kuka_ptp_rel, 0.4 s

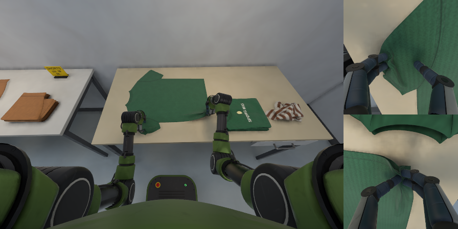R joints 9 14 93 15 -70 158, 613 -275 846, 0 0 -100, -98 -22 0, 0, tips 0 -6 141, 12 8 144, -12 10 145. L joints 0 -3 111 8 -69 168, 503 209 825, -1 0 -100, 98 -20 -1, 56, tips 0 37 145, 12 -36 146, -12 -36 146. Torso joints 614. Base. Head 0 57. Camera 104 0 1606, 54 0 -84, 0 -100 0

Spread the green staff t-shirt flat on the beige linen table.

R: PTP_REL {A1 -0.01, A2 0.03, A3 -0.06, A4 0.00, A5 0.02, A6 0.00}
L: PTP_REL {A1 -0.03, A2 -0.08, A3 -0.23, A4 -0.01, A5 0.30, A6 -0.01}
L: GRIP(55.7)
